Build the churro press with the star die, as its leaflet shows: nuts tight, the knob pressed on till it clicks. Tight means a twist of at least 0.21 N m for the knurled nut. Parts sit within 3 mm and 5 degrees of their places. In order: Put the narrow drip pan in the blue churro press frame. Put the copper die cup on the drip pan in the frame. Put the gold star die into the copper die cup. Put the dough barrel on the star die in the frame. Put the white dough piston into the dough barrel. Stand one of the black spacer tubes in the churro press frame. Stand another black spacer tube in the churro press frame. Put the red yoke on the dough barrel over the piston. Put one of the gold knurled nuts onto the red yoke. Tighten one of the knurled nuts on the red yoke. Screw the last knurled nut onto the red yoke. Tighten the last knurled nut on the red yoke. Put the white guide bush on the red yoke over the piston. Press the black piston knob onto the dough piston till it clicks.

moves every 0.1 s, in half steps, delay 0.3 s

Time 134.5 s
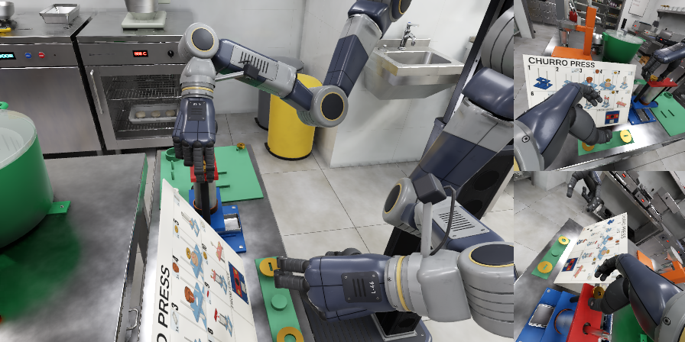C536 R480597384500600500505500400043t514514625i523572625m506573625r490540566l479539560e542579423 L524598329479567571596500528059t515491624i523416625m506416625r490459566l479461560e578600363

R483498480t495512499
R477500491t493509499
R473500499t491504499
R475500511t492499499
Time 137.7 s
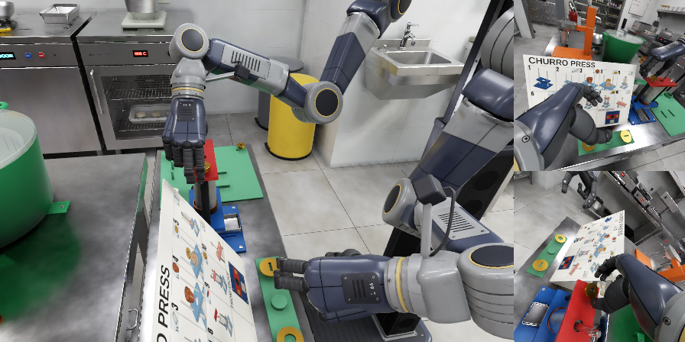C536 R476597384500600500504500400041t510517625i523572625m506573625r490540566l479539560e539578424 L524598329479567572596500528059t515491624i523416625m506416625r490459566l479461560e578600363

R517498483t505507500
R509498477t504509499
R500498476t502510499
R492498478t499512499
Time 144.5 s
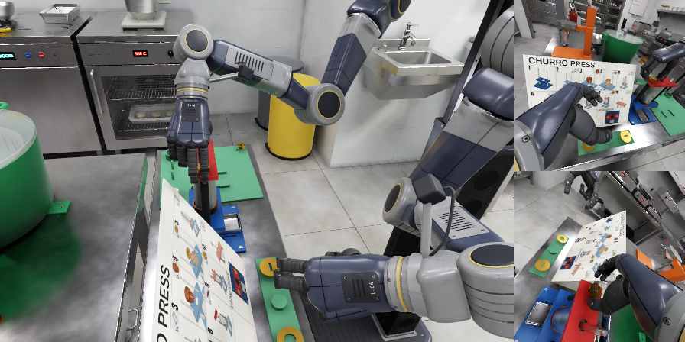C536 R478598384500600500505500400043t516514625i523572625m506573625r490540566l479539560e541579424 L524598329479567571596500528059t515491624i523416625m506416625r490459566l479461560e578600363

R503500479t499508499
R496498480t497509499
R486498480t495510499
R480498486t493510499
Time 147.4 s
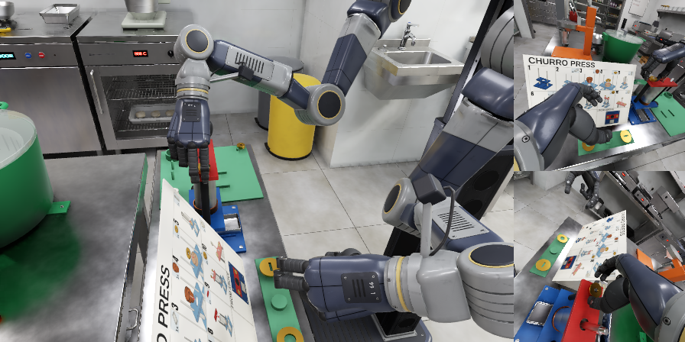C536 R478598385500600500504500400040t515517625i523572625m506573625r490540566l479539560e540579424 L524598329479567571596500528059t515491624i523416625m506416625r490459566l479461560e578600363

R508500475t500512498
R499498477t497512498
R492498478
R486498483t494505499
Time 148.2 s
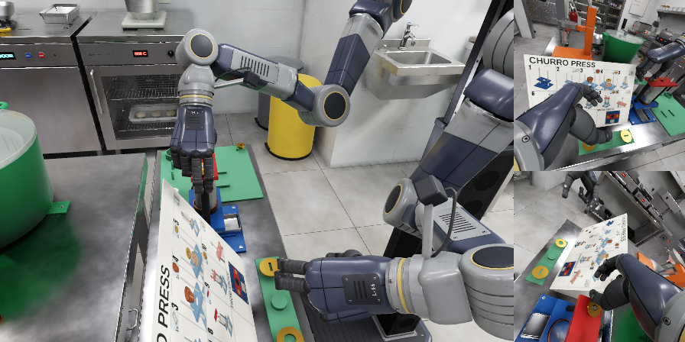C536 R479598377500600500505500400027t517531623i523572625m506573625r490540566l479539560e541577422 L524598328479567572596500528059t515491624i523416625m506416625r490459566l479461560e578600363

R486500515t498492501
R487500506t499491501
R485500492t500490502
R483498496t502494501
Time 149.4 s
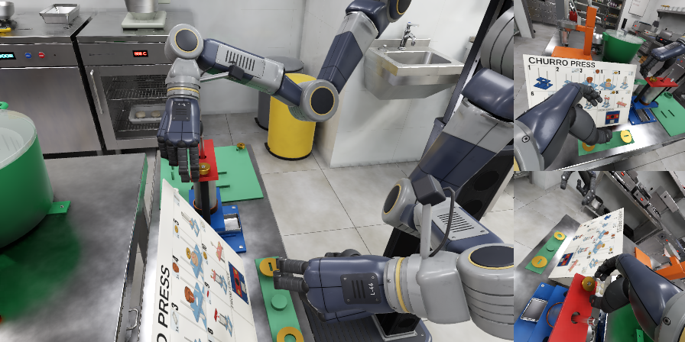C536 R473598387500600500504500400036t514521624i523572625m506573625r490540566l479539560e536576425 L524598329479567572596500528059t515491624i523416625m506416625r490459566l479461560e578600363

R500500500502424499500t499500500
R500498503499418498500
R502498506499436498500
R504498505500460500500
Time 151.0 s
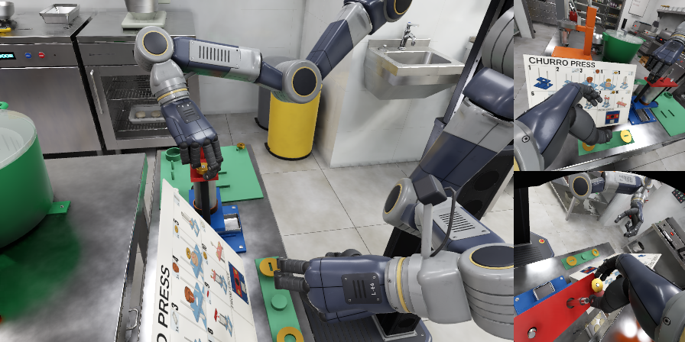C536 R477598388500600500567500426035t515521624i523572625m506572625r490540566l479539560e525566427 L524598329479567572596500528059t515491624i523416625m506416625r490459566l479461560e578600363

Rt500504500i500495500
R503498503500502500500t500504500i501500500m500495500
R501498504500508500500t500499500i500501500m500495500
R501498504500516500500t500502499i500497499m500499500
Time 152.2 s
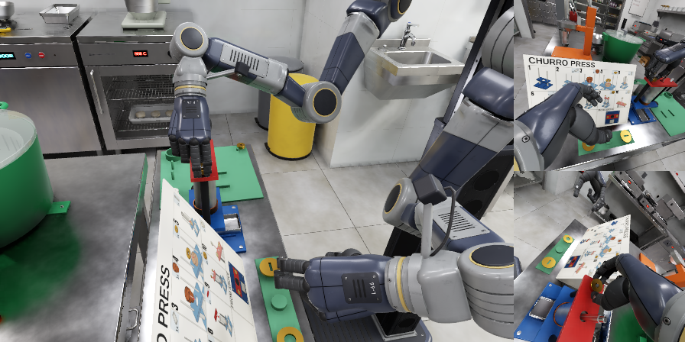C536 R477597388501600500502500400021t513529624i524565625m506564625r490540563l479539557e538577425 L524598329479567572596500528059t515491624i523416625m506416625r490459566l479461560e578600363

R497498500500608500500t508520494l500500498
R497498500501608502500t510521494r500501497l500500498
R497498503501608502500
R502498499501608502500t512520494m500496499l500501499e527480464
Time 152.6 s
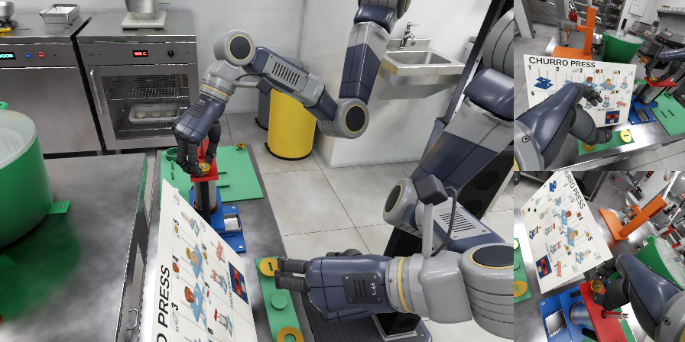C536 R477597388501600500422501437020t509529624i525564625m506563625r490540559l479540553e557587424 L524598329479567572596500528059t515491624i523416625m506416625r490459566l479461560e578600363

R502498496501608502500
R502496490501606502500t514518494i498491497m500499499r500501499l500501499
R501496489501606502500m500499499l500501499
R500496487500602503500t510516495i499490497m500497499
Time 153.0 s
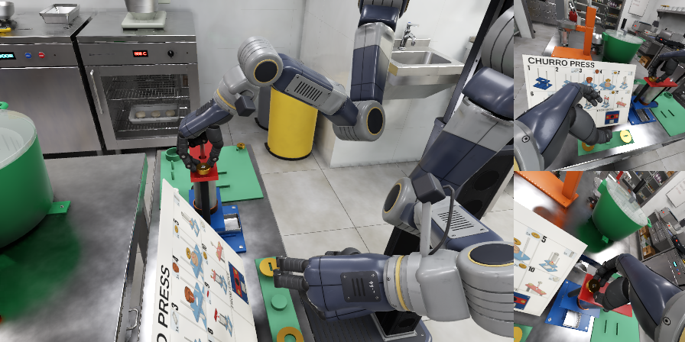C536 R476598390501600499401501515012t507532623i523562625m506557623r490541557l479541552e563584418 L524597329479567571596500527059t515491624i523416625m506416625r490459566l479461560e578600363

R497494484500580503500t511514496r499501499
R495492485501554502500
R497494487500528500500i499493498m500497499
Rt513506499i499493498m500496499
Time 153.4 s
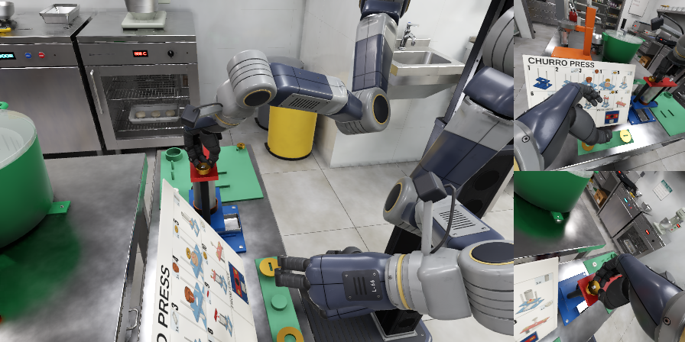C536 R477598390500600500436500577000t504544619i523558624m506556622r490542556l478542551e558573408 L524597329479567571596500528059t515491624i523416625m506416625r490459566l479461560e578600363

R498494489500500500500t513505500r500501500
Rt513506500i499492498
Rt510506500
Rt509499501i499498499m499500500r500499502l500499501
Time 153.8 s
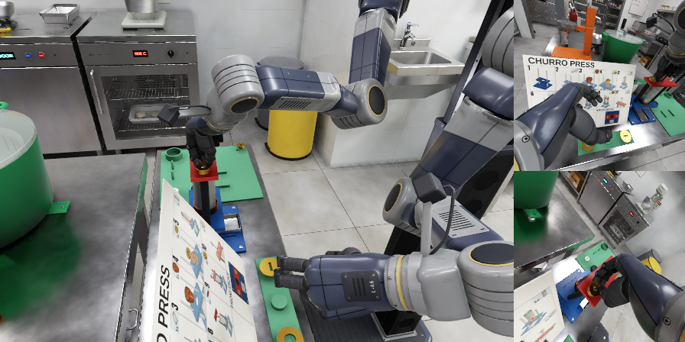C536 R477598390500600500446500584000t503546618i524557624m506556623r490543556l478542551e555570407 L524597329479567571596500528059t515491624i523416625m506416625r490459566l479461560e578600363

R497498487499494498500t506486504i500508501m500509502r501496504l501498506
R498498489499486498500t510476505i501512500m500515502r500498508l501498505
R499498490500478500500t511473507i501515501m500514502r500499507l501499507
R501502489500462500500t514471506i500510500r500500505e522522510
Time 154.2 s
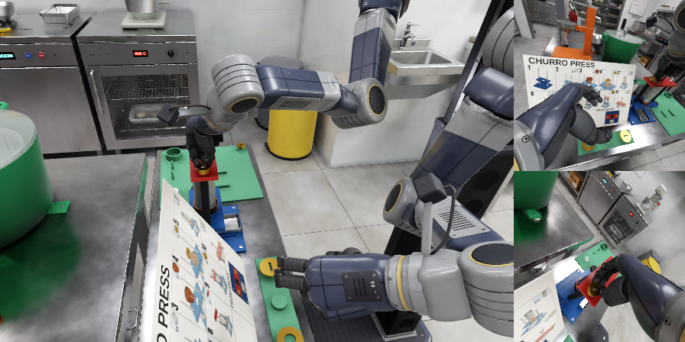C536 R477598390500600500446500584000t501546618i524559625m506559624r490542558l478541552e555569407 L524597329479567571596500528059t515491624i523416625m506416625r490459566l479461560e578600363

R501508489499440498500t517472506l500499502e530536519
R502510487500418497500t515472505r500500502l500500501
R505516490502400496500t519475503r500500501
R503508497502394499500t513490501
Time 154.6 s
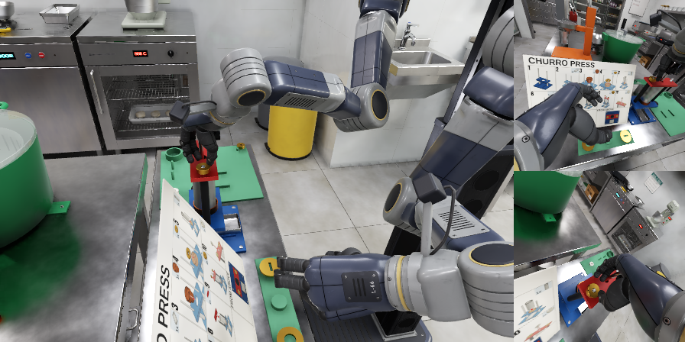C536 R476596390499600500429499570023t502534620i524573625m506572626r490540565l479539559e558572408 L524597329479567571596500528059t515491624i523416625m506416625r490459566l479461560e578600363

R504500502500392500500t501507500
R504498502498392501500t494512500
R504498502498392501500t492511500
R503500500500392500500t496506500e458498515
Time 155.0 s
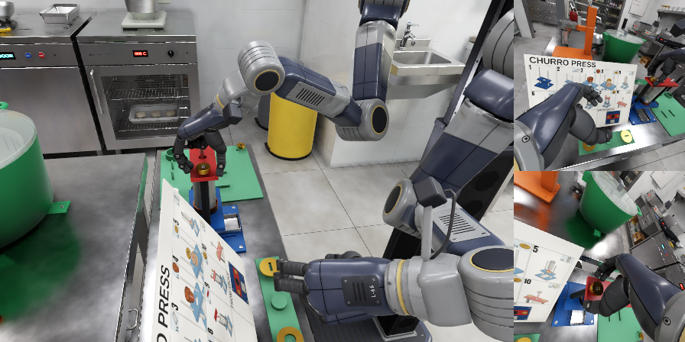C536 R476598388501600500400501494048t523509625i524573625m506572626r490540566l479539559e563585419 L524598328479567572596500528059t515491624i523416625m506416625r490459566l479461560e578600363

R502500499500390500500
R502500499499390498500
R501500502499392498500
R503498503499392498500e419456501
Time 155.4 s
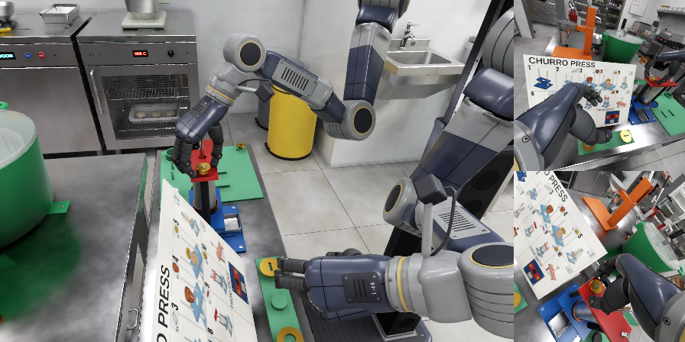C536 R477598388500600501435501424037t515520625i524573625m506572626r490540566l479539559e555586424 L524598329479567572596500528059t515491624i523416625m506416625r490459566l479461560e578600363

R504498505499392498500
R504498502499392498500
R503498503500396500500
R501498504499420498500
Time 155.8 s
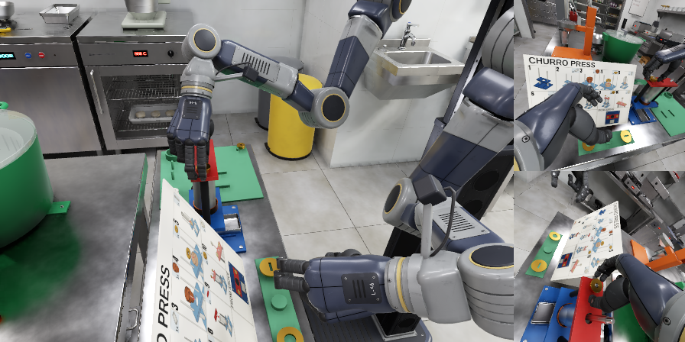C536 R477598388500600500511500401037t515520625i524573625m506572626r490540566l479539559e538577425 L524598329479567572596500528059t515491624i523416625m506416625r490459566l479461560e578600363

R502498506499446498500
R504498505500472500500
hold
hold
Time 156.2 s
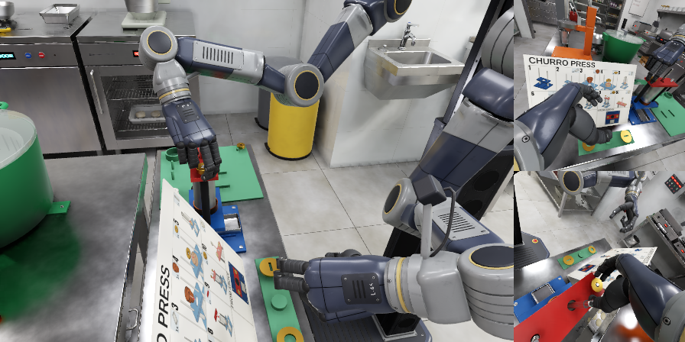C536 R477598388500600500567500426037t515521625i524573625m506572626r490540566l479539559e525566427 L524598329479567572596500528059t515491624i523416625m506416625r490459566l479461560e578600363

hold
Rt500505500i500497501m500495500
Ri500496501
R501498502500502500500t500506500i500495500m500494500
Rt500505500i500493500m500494500
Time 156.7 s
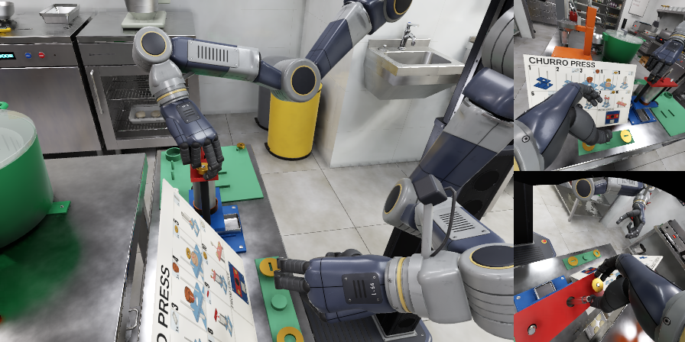C536 R477598388500600500570500428036t515521625i524573625m506572626r490540566l479539559e524565427 L524598329479567572596500528059t515491624i523416625m506416625r490459566l479461560e578600363

R503498503498502501500t500505500i500493500m500494500
R503500503498504501500t500505500i500499500m500499500
R503500503500508500500t500502499i499496499m500498499
R501500504500514500500t501509497i499493498m500495497r500500499l500500499
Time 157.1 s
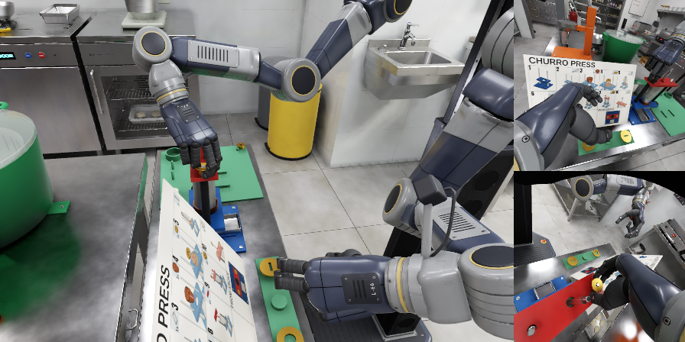C536 R477598387500600500569500427023t515528625i524567626m506565626r490540566l479539559e525566427 L524598329479567572596500528059t515491624i523416625m506416625r490459566l479461560e578600363

R501500502500530500500t502516495i498489497m500490496r500500497l500500497
R501498502500550500500t503520493i498488496m500489495l501500497e533530490
R501498502500574500500r500500497
R500498500498592501500t506520494m499490496r500500497l501501498
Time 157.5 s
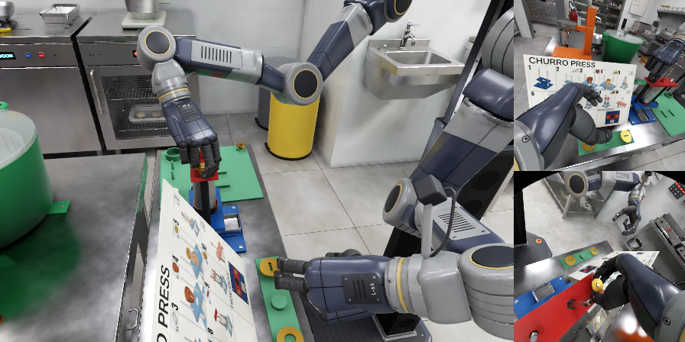C536 R477598388500600500558500419021t514529624i524566626m506564625r490540565l479539558e527569427 L524598329479567572596500528059t515491624i523416625m506416625r490459566l479461560e578600363

R500498500500600503500l500500498
R500498503501602502500t511520494r500500497l500500498e577544492
R501498502500604500500t514520494m500493497r500500497l500500498
R506498500500602500500i498488497m500496499l500501498
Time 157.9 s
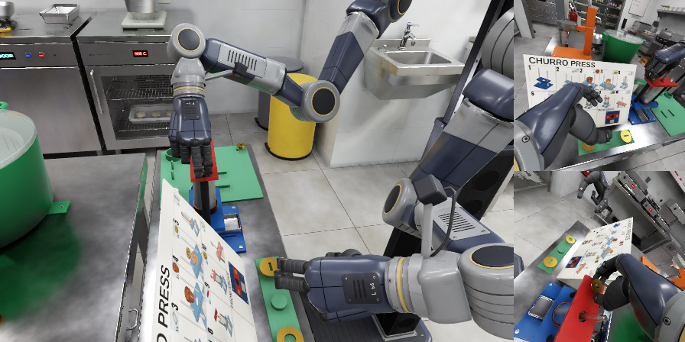C536 R477598388500600500507500400019t508530623i525564625m506563625r490540562l479540556e537577425 L524598329479567572596500528059t515491624i523416625m506416625r490459566l479461560e578600363

R509496498500602500500t509517495m500496499r500501497l500501498
R510496494500602500500t508515496l500501498e559510486
R511496491501602502500t508513496e549498477
R509496492501600502500t511511497r499501499l500501499e532488470
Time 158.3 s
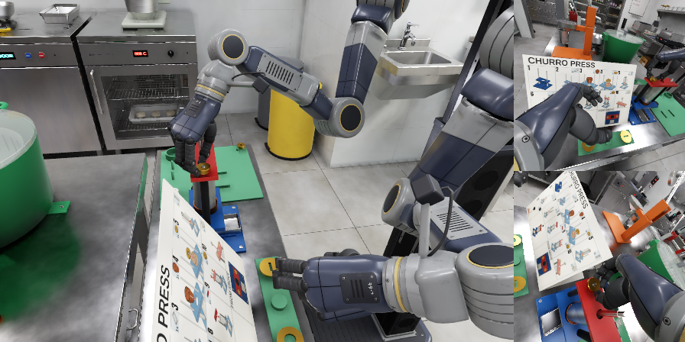C536 R475598389500600500434500425010t508535622i524564625m505556622r490540559l479540553e553585424 L523598329480567572596500527059t515491624i523416625m506416625r490459566l479461560e578600363

R508496491500600500500t512513497i498488497m500497500
R508494488500602500500r499501499
R510494487502602499500m500496499r500502499
R510498487502598499500t512510497i499492497m500494498
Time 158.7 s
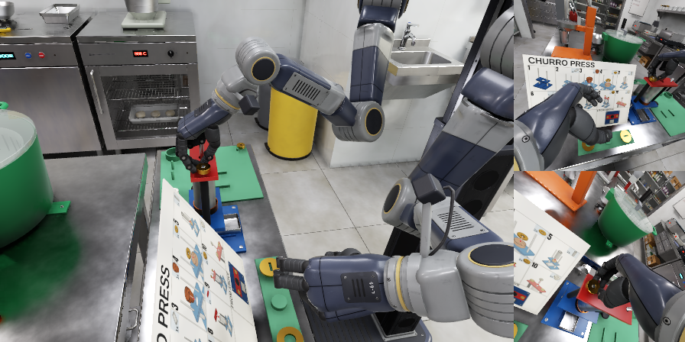C536 R475598390500600499400500503000t505543620i523559624m505554622r490541557l478542551e564585419 L524598329480567571596500528059t515491624i523416625m506416625r490459566l479461560e578600363

R507496486501576502500i499492497
R505496485501552502500m500491497
R506496482500528500500
hold
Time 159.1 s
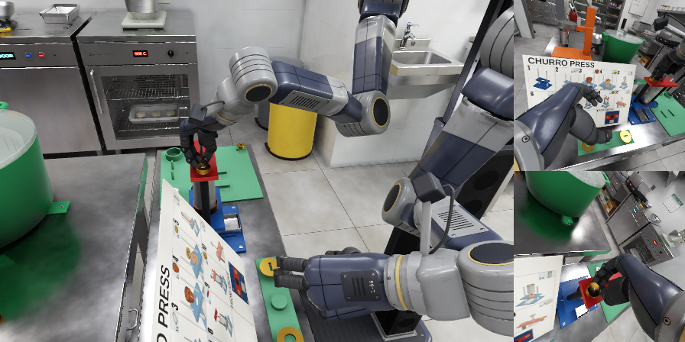C536 R476598391500600500426500567000t504548619i523555624m506557624r490543556l478542551e560575410 L524598329479567571596500528059t515491624i523416625m506416625r490459566l479461560e578600363

Ri498494499
R504494483t512504500
Rt510504500
R504496483499496498500t509497502i500500499m499496497r500499502l500500501
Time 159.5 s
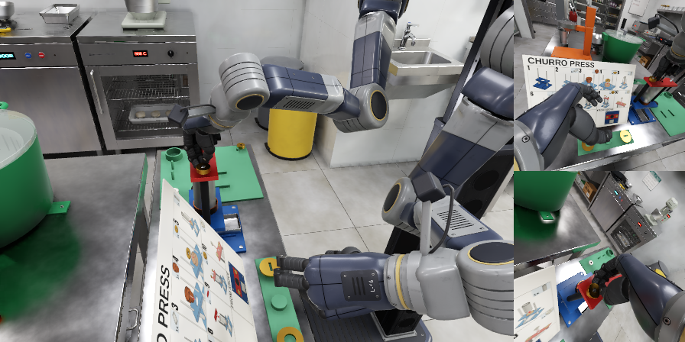C536 R476598391499600500435499576000t504550618i523554624m506557625r490543556l478542551e558573408 L524597329479567571596500528059t515491624i523416625m506416625r490459566l479461560e578600363

R504496483499492498500t509483505i501511501m500507500r500499504l501498505
R504496483499486498500t507473506i501517501m500513500r500497507
R504496483500478500500t508469506i501517501m500514500r500498508l501498506
R504496480502460499500t510465507r500499505l500499504
R509498477500440497500t512463506m500504500r500500502l500500503e523524517
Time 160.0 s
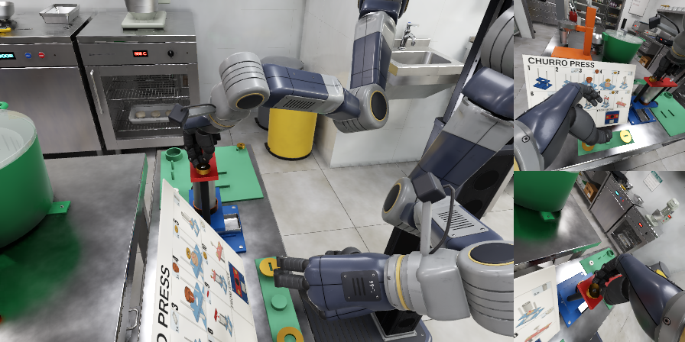C536 R476598391500600500433500574000t504549617i523559625m506561625r490542559l479540554e558574409 L524597329479567571596500528059t515491624i523416625m506416625r490459566l479461560e578600363

R512498477499418496500t515461506r500500502l500500502
R512502480499400496500t518458505
R510512484500394497500t521465502
R502504496500396500500t505500500
